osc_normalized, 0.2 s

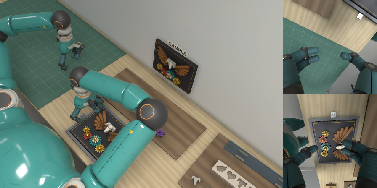R 326 48 128, 0 0 -100, 100 -1 0, 60, tips 0 -39 138, 12 38 138, -12 38 139. L 431 296 169, 0 -1 -100, -92 -39 1, 49, tips 0 34 131, 12 -33 131, -12 -33 131. Base. Camera 11 -517 1074, 46 41 -79, 71 -71 4

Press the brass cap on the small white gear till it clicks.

done
